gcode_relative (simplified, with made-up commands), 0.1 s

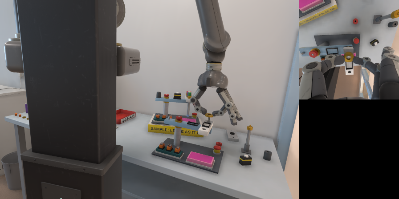R 264 -365 175, -1 -2 -100, -32 -95 3, 21, tips 0 -24 158, 30 106 172, 0 20 161, -30 96 176. Base. Camera -499 -290 385, 95 22 -21, 23 -97 4

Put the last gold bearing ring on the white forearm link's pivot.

G91 G1 X0.0 Y0.0 Z-2.4 A0.0 B0.0 C0.0 S6.4
